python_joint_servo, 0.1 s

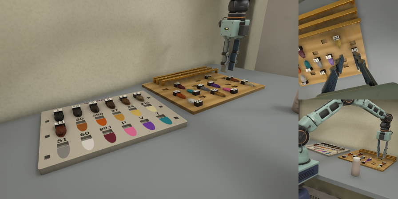R joints 28 47 -9 66 8 66 -30, 560 -339 79, 3 0 -100, -12 -99 -1, 36. Torso joints 351. Base. Camera 156 405 275, 73 -56 -40, -62 -78 -4
arm.servo_j([0.495, 0.828, -0.151, 1.150, 0.141, 1.149, -0.529])
arm.gripper.move(0.036)
torso.move(0.351)
base.move(0.000, 0.000, 0.000)

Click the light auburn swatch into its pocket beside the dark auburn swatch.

arm.servo_j([0.532, 0.883, -0.149, 1.079, 0.143, 1.158, -0.557])
